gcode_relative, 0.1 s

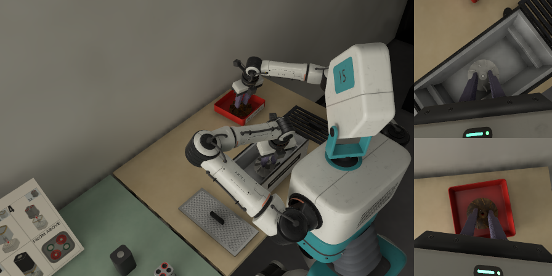R 682 -168 40, 31 -4 -95, -14 -99 0, 31. L 350 -6 53, 28 -10 -95, -35 -94 0, 31. Base. Camera -262 704 1147, 57 -40 -72, -62 -78 -5

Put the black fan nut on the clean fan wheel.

T1 G91 G1 X0.0 Y0.0 Z0.0 A0.0 B0.0 C0.0 S37.0
T2 G91 G1 X-0.1 Y0.0 Z11.9 A-0.1 B0.2 C0.5 S37.9
